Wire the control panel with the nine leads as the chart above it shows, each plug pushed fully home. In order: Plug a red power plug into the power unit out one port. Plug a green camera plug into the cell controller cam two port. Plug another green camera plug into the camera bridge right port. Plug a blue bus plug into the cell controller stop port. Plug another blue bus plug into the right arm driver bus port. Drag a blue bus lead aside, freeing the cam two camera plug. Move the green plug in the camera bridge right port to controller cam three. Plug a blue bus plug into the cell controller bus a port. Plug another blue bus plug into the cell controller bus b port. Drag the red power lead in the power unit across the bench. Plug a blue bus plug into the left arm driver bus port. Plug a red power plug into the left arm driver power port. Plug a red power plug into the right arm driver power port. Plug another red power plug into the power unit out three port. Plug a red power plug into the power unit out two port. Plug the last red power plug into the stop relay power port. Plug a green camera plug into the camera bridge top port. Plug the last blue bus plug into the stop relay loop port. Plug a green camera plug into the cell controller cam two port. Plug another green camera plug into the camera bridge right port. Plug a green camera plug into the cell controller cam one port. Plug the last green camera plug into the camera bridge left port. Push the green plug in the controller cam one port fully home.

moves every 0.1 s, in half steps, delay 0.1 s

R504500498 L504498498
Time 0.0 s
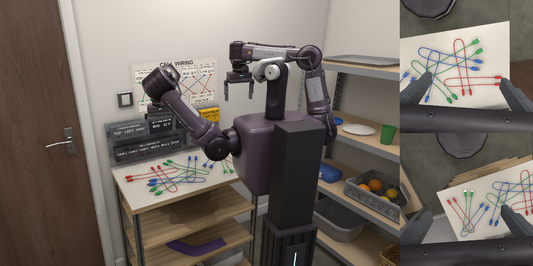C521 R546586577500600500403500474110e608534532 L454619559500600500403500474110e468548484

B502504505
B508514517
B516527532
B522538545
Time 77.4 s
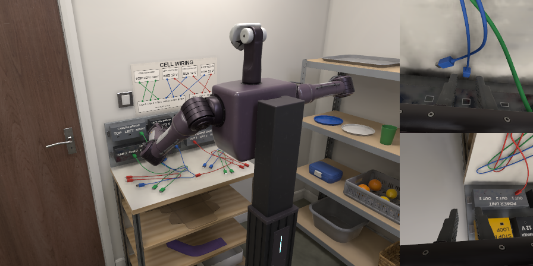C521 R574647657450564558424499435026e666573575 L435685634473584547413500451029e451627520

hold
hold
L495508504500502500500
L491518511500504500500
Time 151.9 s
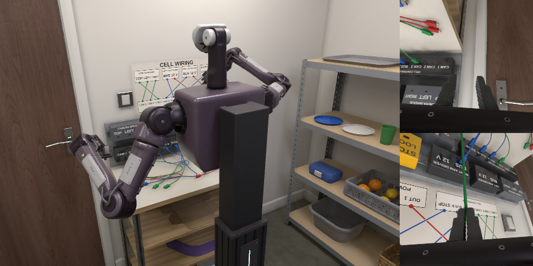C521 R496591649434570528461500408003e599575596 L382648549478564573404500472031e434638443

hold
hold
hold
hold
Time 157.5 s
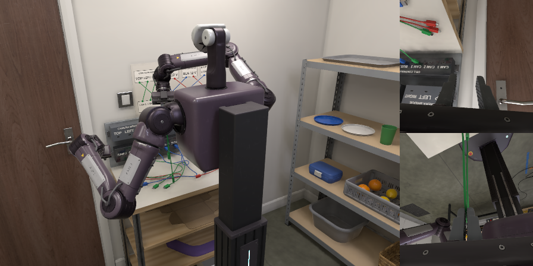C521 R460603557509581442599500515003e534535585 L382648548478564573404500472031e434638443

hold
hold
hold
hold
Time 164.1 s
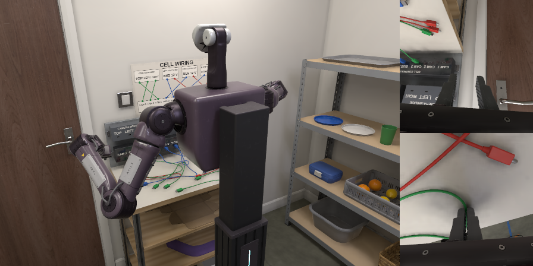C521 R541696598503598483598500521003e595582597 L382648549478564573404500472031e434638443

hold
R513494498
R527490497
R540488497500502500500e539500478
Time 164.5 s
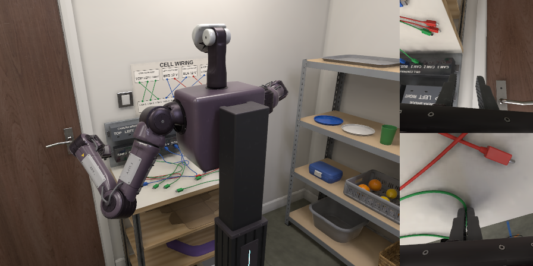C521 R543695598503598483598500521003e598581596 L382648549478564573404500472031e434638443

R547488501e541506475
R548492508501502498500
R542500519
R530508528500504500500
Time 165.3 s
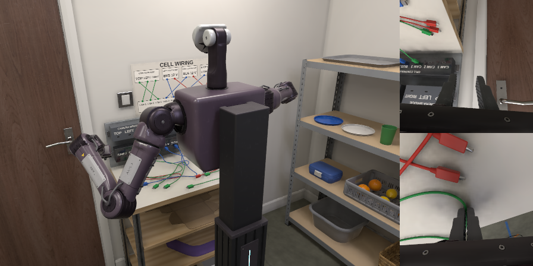C521 R555697606502599483599500515003e605582591 L382648549478564573404500472031e434638443

hold
hold
hold
hold
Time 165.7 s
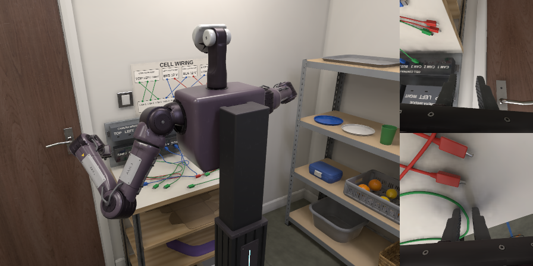C521 R555697606502599483599500515018e605582591 L382648549478564573404500472031e434638443

R501498498
R500486500498502499500
R496472503497504498500
R487456507494506499500
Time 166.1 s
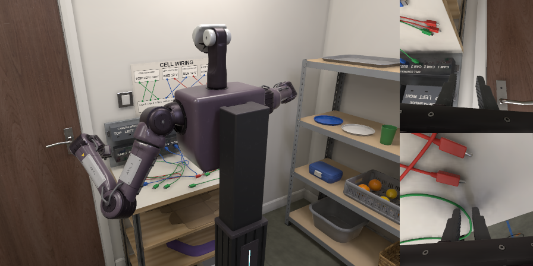C521 R555694607503598482599500513018e605582591 L382648549478564573404500472031e434638443

R479446509489510499500
R471442511485514498500
R466444511484516500500
R467452509484516500500
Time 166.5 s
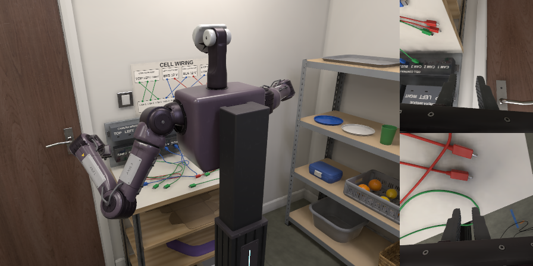C521 R549682609501596472600500503018e602579594 L382648549478564573404500471031e434638443

R476462507487512499500
R487480502
R496494500497502501500
R501498498
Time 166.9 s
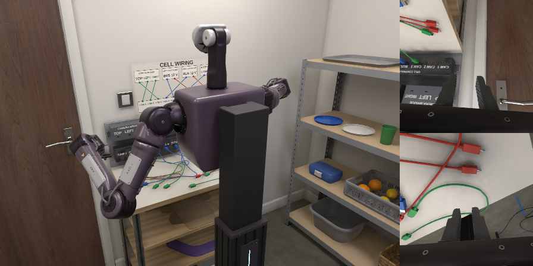C521 R545677610499594466600500498018e599578595 L382648549478564573404500472031e434638443

hold
hold
hold
R480500498498504499510
R458502497496510500500
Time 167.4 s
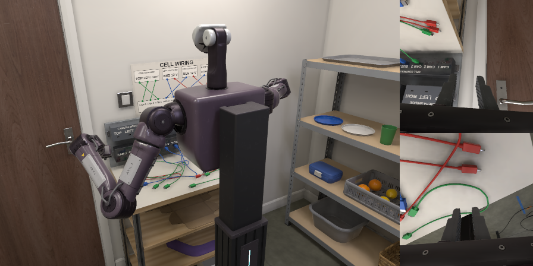C521 R545677610499594465600500497018e598578596 L382648549478564573404500472031e434638443

R435502498490516501500e449504522
R419502498487518502500
R409500500487520502500
R405502498487522502500
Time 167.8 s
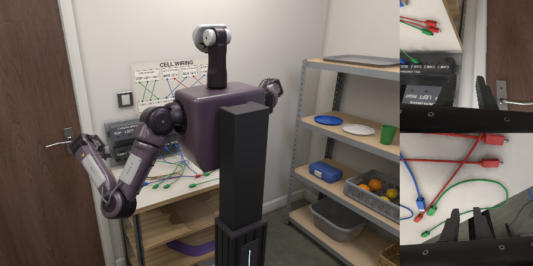C521 R529678610494591459599500485028e585581601 L382648549478564573404500471031e434638443

R412508494488522505500
R422514493488518505500
R442522493492514502500
R460528494496510503500
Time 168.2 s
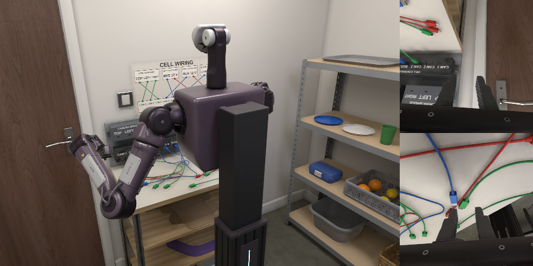C521 R510680609486586452596500471028e573586603 L382648548478564573404500472031e434638443

R480528491
R493524492
R500514496
hold
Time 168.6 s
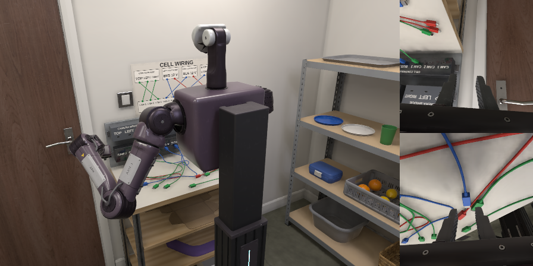C521 R506686608483586451595500468028e571590603 L382648548478564573404500472031e434638443

R501500498
hold
R501500498500500500496
R499508493
R499516486497500501500
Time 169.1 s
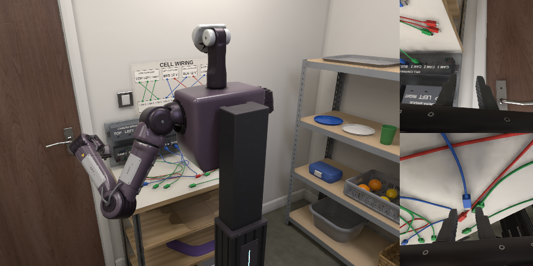C521 R506687608483586451595500468028e571590603 L382648548478564573404500472031e434638443

R496524482
R495530481499500502500
R495530484
R497524489
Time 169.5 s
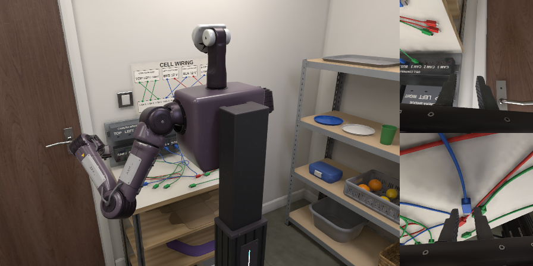C521 R505693604483585450595500468024e569594602 L382648548478564573404500472031e434638443

R499518490
R499514493
hold
hold
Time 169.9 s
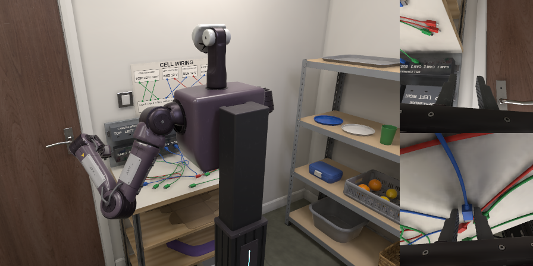C521 R504697603483585450595500468024e568596602 L382648548478564573404500472031e434638443

R503498499500500500476
hold
hold
hold
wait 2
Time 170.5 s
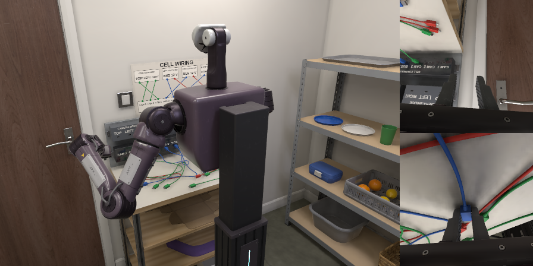C521 R504697603483585450595500468015e568596602 L382648548478564573404500472031e434638443

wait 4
R504500497
hold
hold
R499486493500502500500
R497472485500504500500
R491466475500510500500
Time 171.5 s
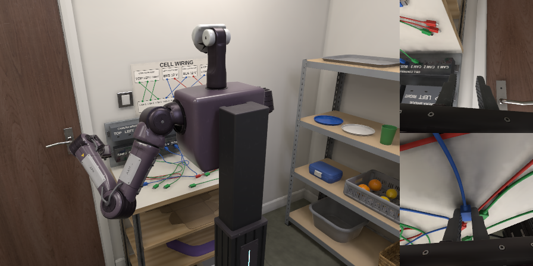C521 R504694601482585450594500466015e571595602 L382648549478564573404500472031e434638443

R485466464500518500500
R480472454500526500500e540496495
R476480448499532502500
R472484443499536502500
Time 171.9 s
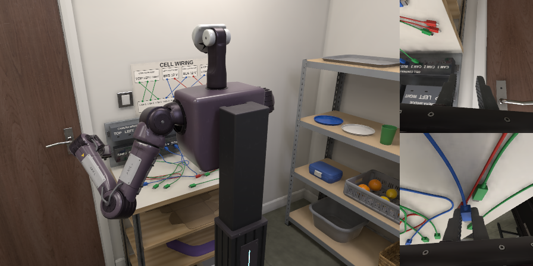C521 R499688592473585454586500449015e581594600 L382648548478564573404500472031e434638443

R472486443499538502500
R474486444500538500500
R474486449500536500500
R473478467501532498500
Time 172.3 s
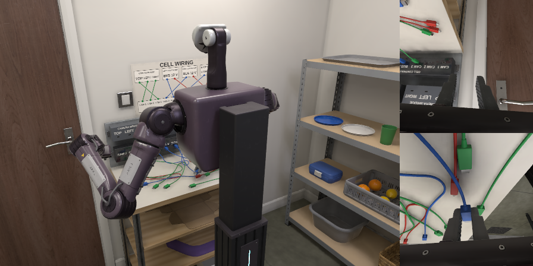C521 R493685580462585464569500427015e589597597 L382648548478564573404500472031e434638443

R469470490502530497500
R460458519506524494500
R453450540508518490500
R445446554508518486500
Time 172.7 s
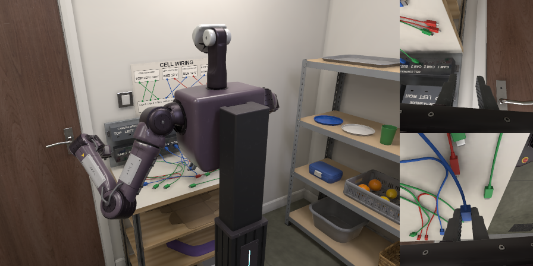C521 R485677583460588474553500415015e584596599 L382648548478564573404500472031e434638443

R437444559509518484500
R437442559509518484500e411464524
R441444557508518486500
R450452550506522490500
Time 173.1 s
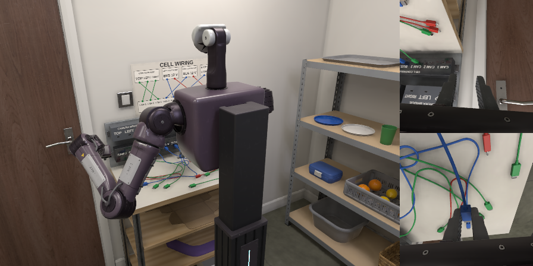C521 R470665596467593485541500409015e567589603 L382648549478564573404500471031e434638443

R459460541504526493500
R471470532501532498500
R478476522498536503500
R484482516499536506500
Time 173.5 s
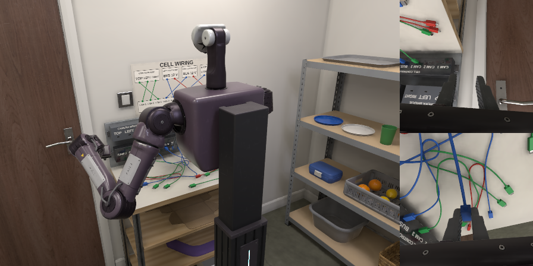C521 R463658603467594493518499402015e559587604 L382648548478564573404500472031e434638443

R487484516501536507500
R487486516501538507500
R485486515502538505500
R485484515502538505500
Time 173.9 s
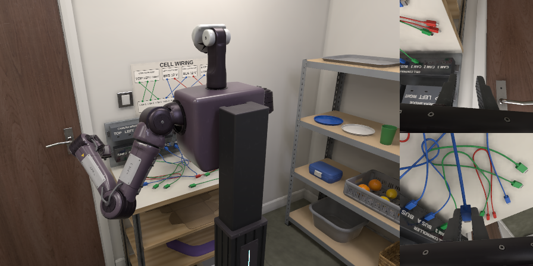C521 R459655607462592504490500401015e559588603 L382648548478564573404500472031e434638443

R485484515501538507500e487498499
R487484516501536507500e488494500
R487484516503536506500
R487484516504538505500
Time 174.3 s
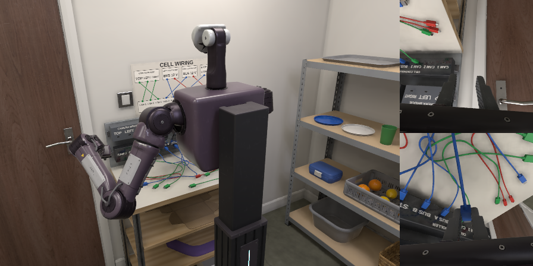C521 R455652611460590516462500407015e556587603 L382648548478564573404500472031e434638443

R488484514504538505500
R487484516503538506500
R487484516503538506500
R487484516504538505500
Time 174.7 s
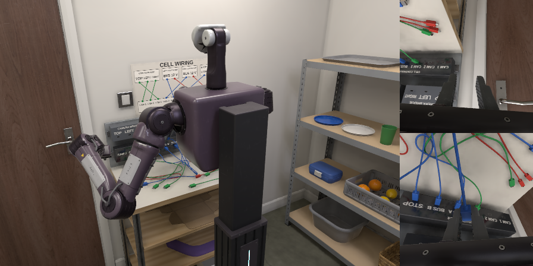C521 R451649614463588529437499422015e550587603 L382648548478564573404500471031e434638443

R487484516505538503500
R487484516505536503500
R486486517506534506500e454476488
R484492525505528503500e458468493
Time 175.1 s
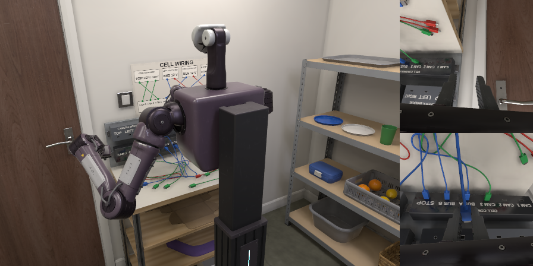C521 R448646618471586542418500443015e541584601 L382648548478564573404500472031e434638443

R482496533503520502500e460476489
R479502541502512501500e467496489
R477506545502506501500e472502489
R481510538e479502493
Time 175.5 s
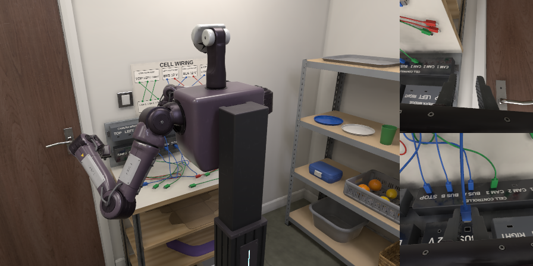C521 R443646625475585546413500452015e535581599 L382648548478564573404500472031e434638443

R488504530
R496500516
hold
hold
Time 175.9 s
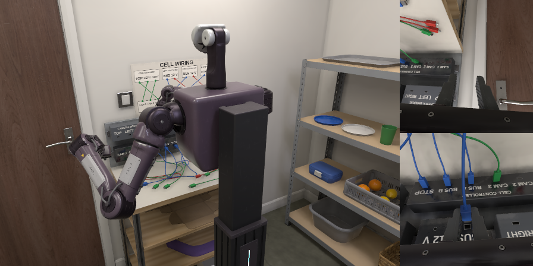C521 R440647631475585546412500452015e532582598 L382648548478564573404500472031e434638443

hold
R503498499
hold
hold
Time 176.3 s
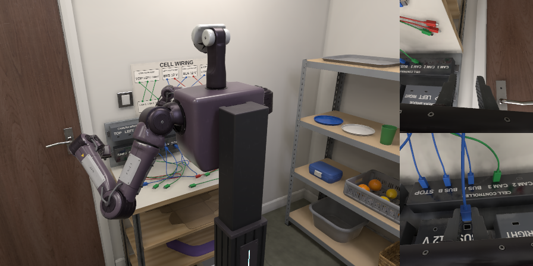C521 R440647631475585546412500452015e532582598 L382648548478564573404500472031e434638443

hold
R499498511
R495496522497502501500
R492496523
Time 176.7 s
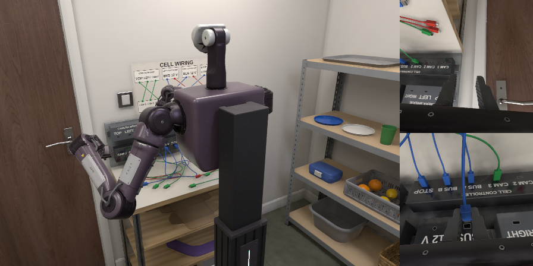C521 R439647633475585546412500452015e531581597 L382648548478564573404500472031e434638443

R494496519
R497498514
R499498511
R499498511
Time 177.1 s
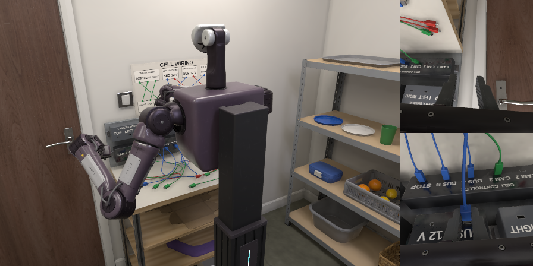C521 R437647637475586545412499453015e529581596 L382648548478564573404500472031e434638443

R498498512
R494498515
R492498518
R495498518
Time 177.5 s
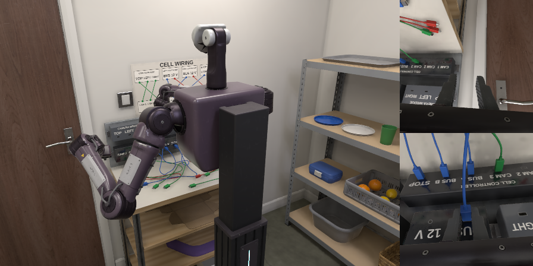C521 R436647639476586545412500452015e526581595 L382648548478564574404500472031e434638443

R493500521
hold
hold
hold
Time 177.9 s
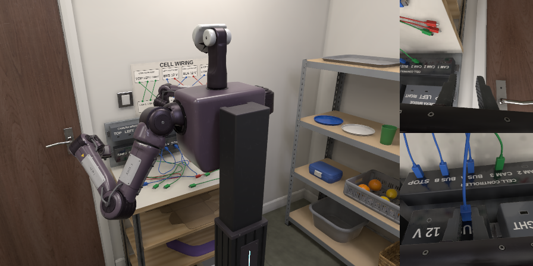C521 R436647640476586544412500452015e525581594 L382648548478564573404500472031e434638443

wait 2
R500498504
R504498497
R505498496
hold
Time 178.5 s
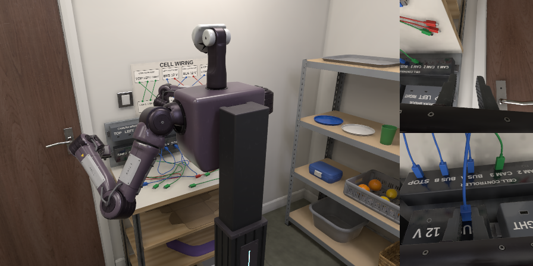C521 R436647640475586545412500453015e526581595 L381648549478564573404500472031e434638443

hold
hold
hold
hold
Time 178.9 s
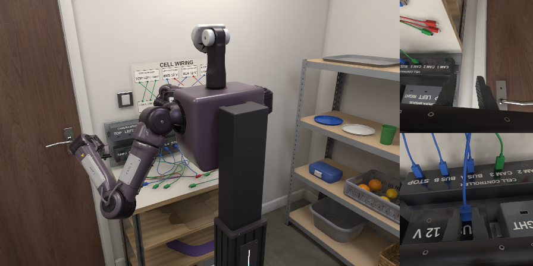C521 R436647640475585546412500453015e527581595 L382648549478564573404500472031e434638443

R505498496
R506498494
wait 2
R506498494498500499514
hold
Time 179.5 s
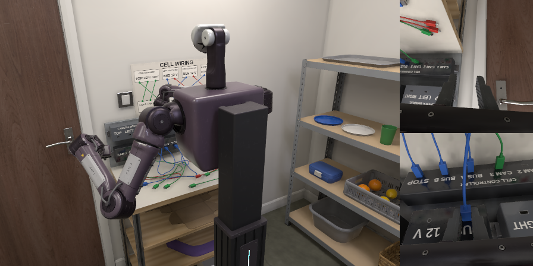C521 R436647640475585546412499453015e527581595 L382648549478564573404500472031e434638443

hold
hold
R506496497500500500500
hold
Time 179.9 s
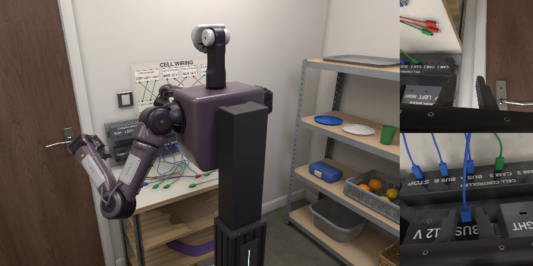C521 R436647639475586545412499453029e527581595 L382648548478564573404500472031e434638443

R507494492
R512486482
R521478466
R532476447e526492515
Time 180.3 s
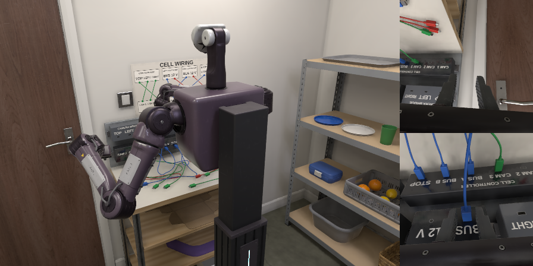C521 R438645636475585546412499453029e530581597 L382648549479564573404500472031e434638443

R538480432e530492517
R544488424500498500500e532498513
R546496425500494500494e535490515
R549506433500488500500e540492511
